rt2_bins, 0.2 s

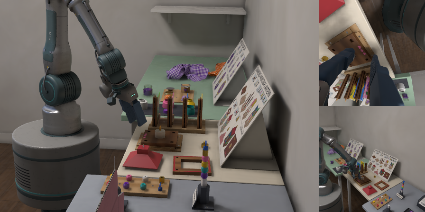R 153 -290 84, 37 -3 -93, 8 100 0, 46. Base. Camera -904 -1454 637, 68 66 -30, 70 -71 1

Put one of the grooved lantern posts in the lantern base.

0 148 135 146 130 134 98 152 128 128 128
